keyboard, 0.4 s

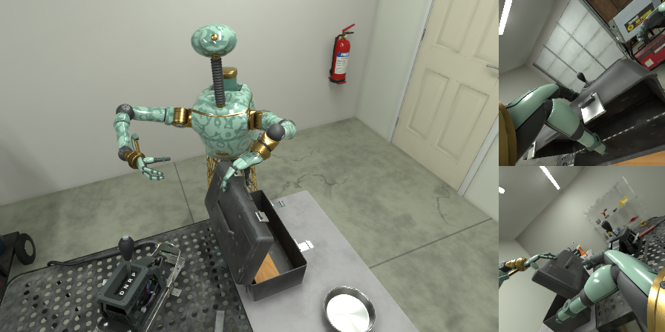R -328 681 858, 100 3 -3, -3 -6 -100, 81, tips 13 -10 103, 18 89 104, 3 90 105. L -65 640 707, -27 93 -24, 74 35 57, 81, tips 13 9 104, 18 -88 105, 4 -88 106. Camera 905, -2 63 78, 100 4 0

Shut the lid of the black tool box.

L> d31 f13 s6 k4 e3 j15 index 0 1 0
